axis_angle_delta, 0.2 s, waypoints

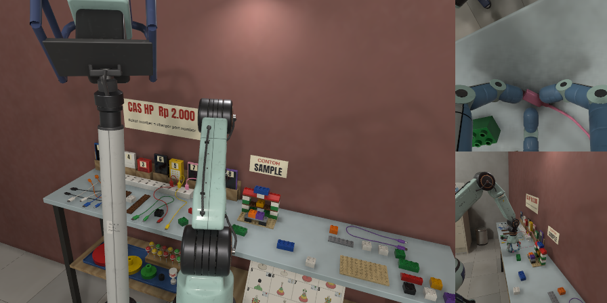R 436 61 8, -2 -1 -100, 90 43 -2, 22, tips 0 -19 133, 17 10 133, -17 9 133. Base. Camera -654 -125 829, 91 12 -39, 14 -99 4

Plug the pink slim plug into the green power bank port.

position: 0.1 -0.1 -0.6; rotation: 0.00 0.00 1.00 1.2; gripper: 2.3; thumb: 0.0 0.0 0.0; index: 0.0 0.0 0.0; middle: 0.0 0.0 0.0
base: 0.0 0.0 0.0
